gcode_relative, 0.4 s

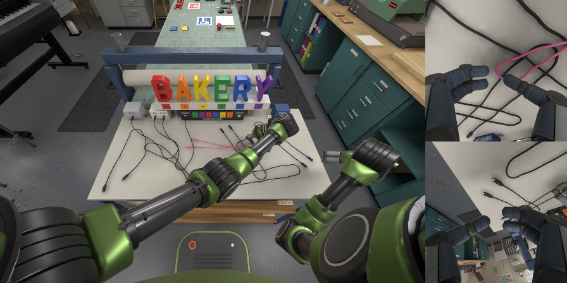R 424 -482 136, 48 12 -87, 10 98 19, 17, tips 0 -17 129, 12 17 131, -12 16 130. L 553 -230 24, 1 -1 -100, 58 82 0, 20, tips 0 19 129, 12 -18 131, -12 -18 131. Base. Head 0 55. Camera 106 -3 720, 57 0 -82, 0 -100 0

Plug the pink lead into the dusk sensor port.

T2 G91 G1 X-7.3 Y65.7 Z26.2 A-1.1 B-1.7 C3.4 S24.0
T2 M100 (thumb) 0.0 1.1 0.1
T2 M100 (index) 0.0 -1.1 0.1
T2 M100 (middle) 0.0 -1.5 -0.1
